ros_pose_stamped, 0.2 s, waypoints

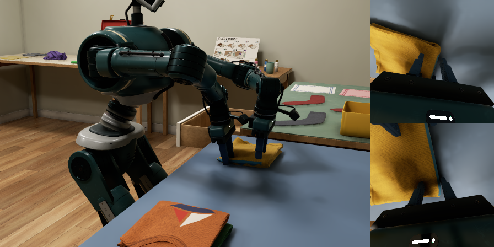R 369 -17 818, 19 12 -97, 1 -99 -12, 42. L 474 -18 854, -9 12 -99, 0 -99 -12, 42. Base. Camera 748 -1248 1262, -38 89 -25, 92 40 1
right_pose: {position: {x: 0.3692, y: -0.0167, z: 0.8183}, orientation: {x: -0.994, y: 0.000, z: -0.095, w: 0.060}}
right_gripper: {position: 0.0417}
left_pose: {position: {x: 0.4740, y: -0.0185, z: 0.8542}, orientation: {x: -0.997, y: -0.002, z: 0.043, w: 0.062}}
left_gripper: {position: 0.0420}
base: {forward: 0.0000, left: 0.0000, turn_left: 0.000}

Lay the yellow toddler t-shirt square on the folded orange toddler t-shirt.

right_pose: {position: {x: 0.3694, y: -0.0168, z: 0.8164}, orientation: {x: -0.994, y: 0.000, z: -0.094, w: 0.058}}
left_pose: {position: {x: 0.4741, y: -0.0182, z: 0.8527}, orientation: {x: -0.997, y: -0.003, z: 0.042, w: 0.062}}
